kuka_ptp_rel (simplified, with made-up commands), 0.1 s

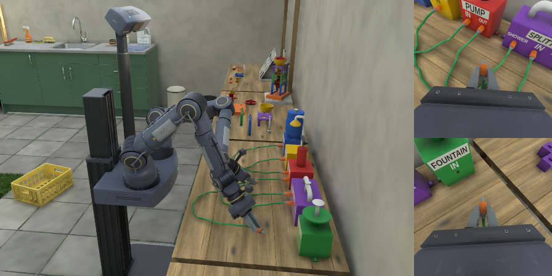R joints -5 47 -21 109 41 -26 154, 562 -331 69, 60 -33 -73, -48 -88 0, 16. L joints -6 78 41 94 60 -91 129, 546 1 82, 67 37 -64, 48 -88 -1, 16. Torso joints 528. Base. Camera 518 -1504 944, -11 91 -40, 99 12 0

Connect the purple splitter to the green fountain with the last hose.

R: PTP_REL {A1 3.72, A2 0.35, A3 2.97, A4 -2.33, A5 -4.22, A6 1.81, A7 -1.88}
R: GRIP(0.2)
L: PTP_REL {A1 -1.89, A2 1.58, A3 -0.06, A4 -3.80, A5 -1.14, A6 2.85, A7 -3.51}
L: GRIP(0.3)
